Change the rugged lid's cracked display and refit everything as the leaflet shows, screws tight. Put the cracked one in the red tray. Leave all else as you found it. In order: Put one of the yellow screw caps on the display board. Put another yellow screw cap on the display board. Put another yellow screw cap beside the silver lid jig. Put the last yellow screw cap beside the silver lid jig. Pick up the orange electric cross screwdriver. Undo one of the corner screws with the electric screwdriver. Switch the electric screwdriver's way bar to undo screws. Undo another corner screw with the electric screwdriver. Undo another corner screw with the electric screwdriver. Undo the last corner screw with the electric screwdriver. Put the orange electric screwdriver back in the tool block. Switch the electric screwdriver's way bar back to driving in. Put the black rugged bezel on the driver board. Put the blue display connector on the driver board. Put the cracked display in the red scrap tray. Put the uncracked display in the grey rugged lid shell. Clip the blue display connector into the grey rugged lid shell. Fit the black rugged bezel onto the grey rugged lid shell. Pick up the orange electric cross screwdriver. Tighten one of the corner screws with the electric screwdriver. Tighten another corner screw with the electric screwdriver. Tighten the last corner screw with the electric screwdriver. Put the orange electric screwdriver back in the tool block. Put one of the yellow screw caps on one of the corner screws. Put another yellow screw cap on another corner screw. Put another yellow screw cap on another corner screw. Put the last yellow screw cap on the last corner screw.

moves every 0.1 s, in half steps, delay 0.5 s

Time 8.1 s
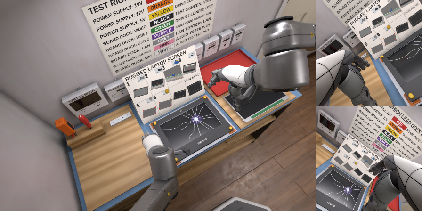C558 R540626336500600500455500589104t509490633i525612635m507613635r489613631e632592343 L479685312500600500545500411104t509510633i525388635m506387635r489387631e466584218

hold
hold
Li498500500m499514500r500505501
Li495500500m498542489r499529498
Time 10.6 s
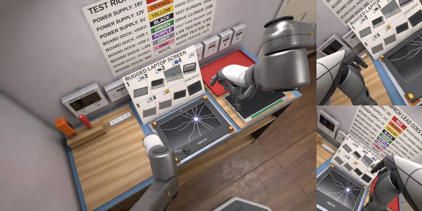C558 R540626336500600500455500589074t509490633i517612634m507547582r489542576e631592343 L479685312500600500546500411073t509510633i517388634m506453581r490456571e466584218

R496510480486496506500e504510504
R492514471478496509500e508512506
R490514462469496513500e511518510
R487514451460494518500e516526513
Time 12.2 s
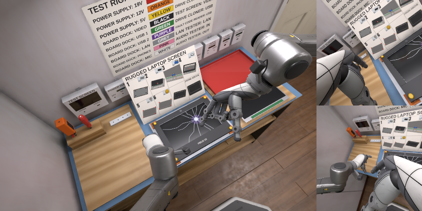C558 R526615302457534416446565554074t509490633i517612634m506547580r489543572e644609349 L479685312500600500546500411073t509510633i517388634m506453581r490456571e466584218

R514478601346540499500
R521510609344536498500
R529542611344534498500e527570500
R538574607346534499500e528560498
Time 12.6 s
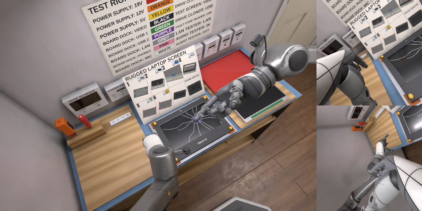C558 R520591309430457443448585499074t509490633i517612634m506547580r489543572e651620351 L479685312500600500546500411073t509510633i517388634m506453581r490456571e466584218

R545598597350536500500e527558496
R553620582353540502500e523558494
R558638567361544504500e524556492
R563648552369548506500e521550490
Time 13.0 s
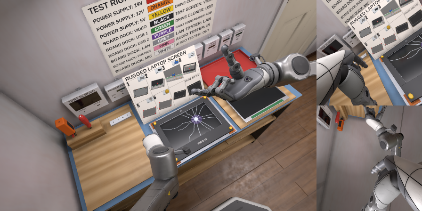C558 R522588335423442529440546434074t509490633i517612634m506547580r489543572e657632352 L479685312500600500546500411073t509510633i517388634m506453581r490456571e466584218

R566656538377554505500e516548490
R569654523387558501500e513544491
R572650509400560499500e513538491
R572640496411560495500e509538491
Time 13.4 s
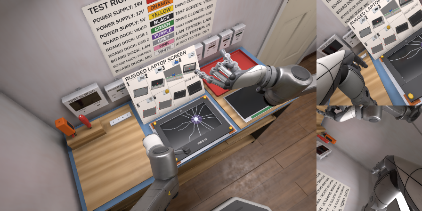C558 R532613357439507579423472443074t509490633i517612634m506547580r489543572e664643350 L479685312500600500546500411073t509510633i517388634m506453581r490456571e466584218

R569626488422558494500e504534491
R565610481435556492500e504530493
R564596481447552489500
R556578477457544487500
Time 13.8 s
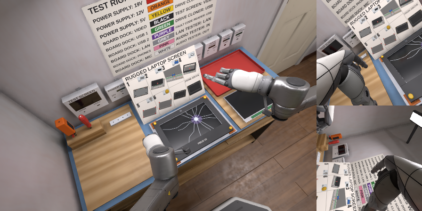C558 R547648364467571562415449514074t509490633i517612634m506547580r489543572e668653348 L479685312500600500546500411073t509510633i517388634m506453581r490456571e466584218

R549564478465538489500
R541548480473532491500
R530534484482524491500
R520520488488514492500
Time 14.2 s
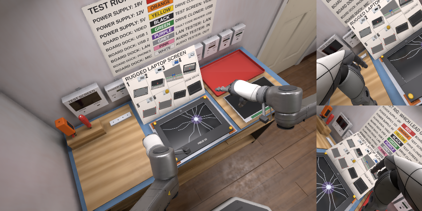C558 R562675360487596525431473568074t509490633i517612634m506547580r489543572e671660346 L479685312500600500546500411073t509510633i517388634m506453581r490456571e466584218

hold
R504502497498502499500
hold
hold
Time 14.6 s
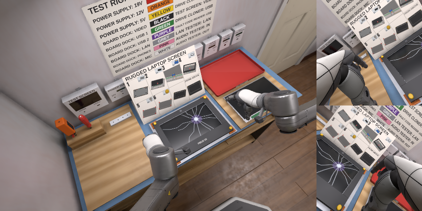C558 R572689355497600504451496587074t509490633i517612634m506547580r489543572e671664344 L479685312500600500546500411073t509510633i517388634m506453581r490456571e466584218

hold
hold
hold
R502496496
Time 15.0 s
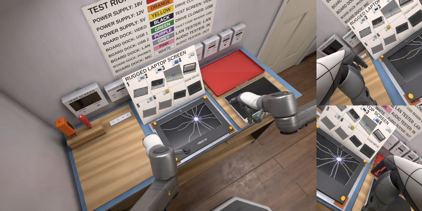C558 R574691354500600500455500589074t509490633i517612634m506547580r489543572e671665344 L479685312500600500546500411073t509510633i517388634m506453581r490456571e466584218

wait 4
R501506494t501503500i500496501 L511504510t500497501i499504501e491520513
R501512489t501506501i500490502 L523512525t501494501i500509501e480546526
R499518488t501508500i499488501 L527516531t501491501i500511501e474560529
R499520488t502509500i500488500 L517510520t502490500i500511500e482542518
R500514491t502510500i500490497 Lt502491499i500510498
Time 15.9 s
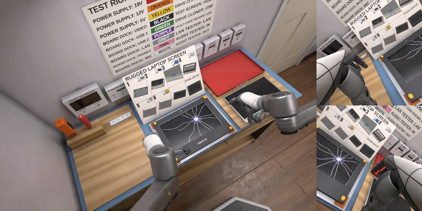C558 R574690354500600500455500589074t509490633i517612634m506547580r489543572e671665344 L479685312500600500546500411073t509510633i517388634m506453581r490456571e466584218

Rt502510498i500490494 L504496497t502491499i500510495
Rt502510494i500490491 Lt502491495
Rt502510491i500491491 Lt502493495i500505495
Rt502510491i500491495 Lt501496495i500504495
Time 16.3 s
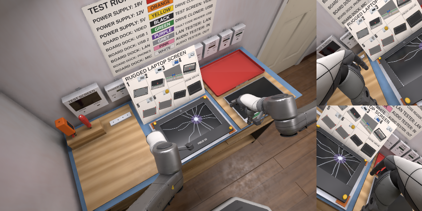C558 R574693353500600500455500589063t510496634i516603636m506547580r489543572e671666344 L483687316500600499546500411062t510504634i516397635m506453581r490456571e463592222

Rt502510494i501491498 Lt501496495
Rt502509498i501490500 Lt501491499i501507499m500500499r500500499
Rt501507500i501495500 L500498496t500500499i499500500r500500501
Rt501505500i501495500 Lt500499501i500502500r500500501
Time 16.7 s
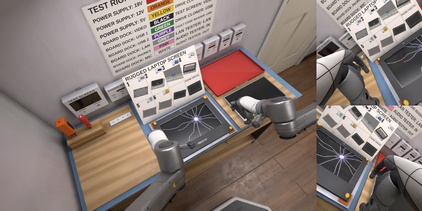C558 R574695352500600500455500589039t513512630i516586627m506547580r489543572e671668343 L483687317500600500545500411041t512489631i516411631m506453581r490456571e462594222

Lt500492499i501508498m500500498r500500498
Rt501504500 Lt500500499i500498500m500500501r499500500
Rt500501499i500498499 Lm500500501
Rt500501500i500499500 Lr500500501
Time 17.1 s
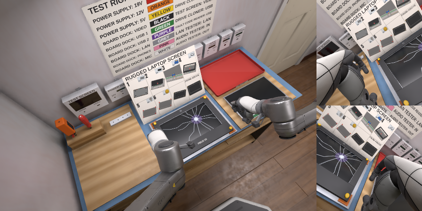C558 R574695352500600500455500589021t515523622i517574624m506547580r489543572e671668343 L483688317500600500545500411030t514482627i517418627m506453580r490456571e462594222

Rt500501500i500499500
Rt501509498i501492497m500500499r500500498
Rt500501500i499500500m500500501r500500499
Rt500500501i499502501m500500501
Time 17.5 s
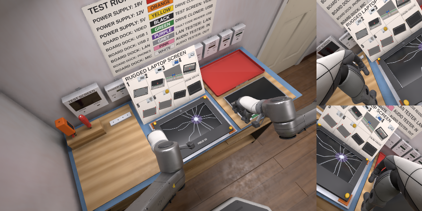C558 R574695352500600500455500589014t516528622i518571624m506547580r489543572e671668343 L483688317500600500545500411028t514480626i517419626m506453580r489457571e462594222

Rr500500501
hold
hold
hold
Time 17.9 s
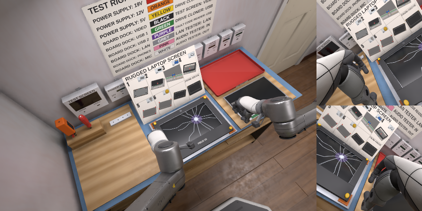C558 R574695352500600500455500589007t517533621i519566622m507547579r489543571e671668343 L483688317500600500545500411033t514484626i516415626m506453580r489456571e462594222

L495496497502498501500
L484488492
L472480484503498504500
L460472478504496504500e497484465
L450464470504496504500e498480454
L442458464506494505500e497482443
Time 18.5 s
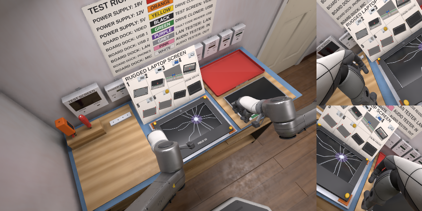C558 R574695352500600500455500589011t516531623i518570624m507547580r489543571e671668343 L483687317500600500546500411033t514484626i516415626m506453580r489456571e462594222

L435456456506494505500e496486433
L431454450507494504500e496492424
L432454443508492502500e494498414
L436460436512492499500e495510408
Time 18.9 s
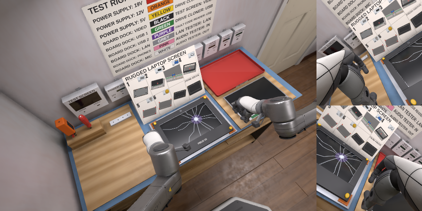C558 R574695352500600500455500589011t516531623i518570624m507547580r489543571e671668343 L476683314498600503548503412034t514484626i516415626m506453580r489456571e461591213

L442468433513494497500e495522403
L453476434514496494500e494538401
L464486439516498490500e492554404
L481500448518500487500e490572412
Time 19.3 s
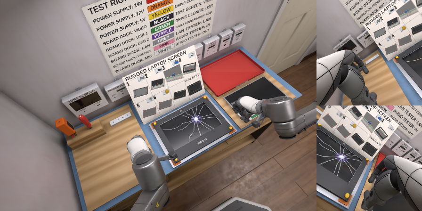C558 R574695352500600500455500589011t516531623i518570624m507547580r489543571e671668343 L461674305495600508551510415034t514484626i516415626m506453580r489456571e459590195

L496512460518506487500e490588423
L506522470515514492500e488608436
L515532483513522500500e487626455
L530540502513526505500e486640479
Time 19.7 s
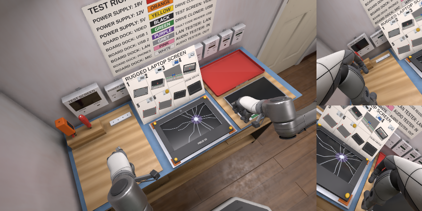C558 R574695352500600500455500589011t516531623i518570624m507547580r489543571e671668343 L450668291498598518555516418034t514484626i516415626m506453580r489456571e458599173

L529546519510518503500e484636505
Re499492502 L509546531501500494500e483620534
L495550540494486486500e482608554
L501548552492482485500e482596576
